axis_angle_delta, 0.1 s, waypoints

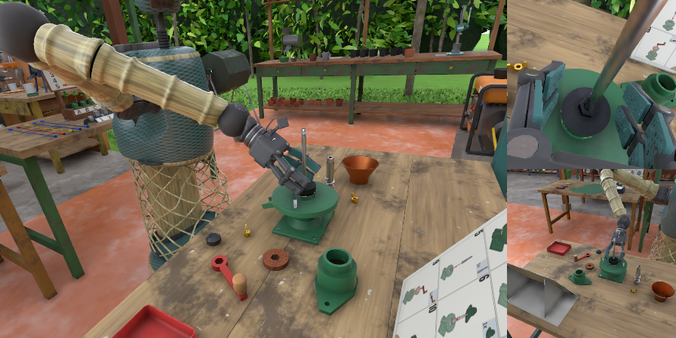R 864 -194 134, 80 19 -57, 23 -97 0, 70. Base. Camera 1207 -730 453, -63 66 -41, 74 66 -8

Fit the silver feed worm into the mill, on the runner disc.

position: -2.2 -0.6 1.0; rotation: -0.06 -0.04 -1.00 0.5
base: 0.0 0.0 0.0
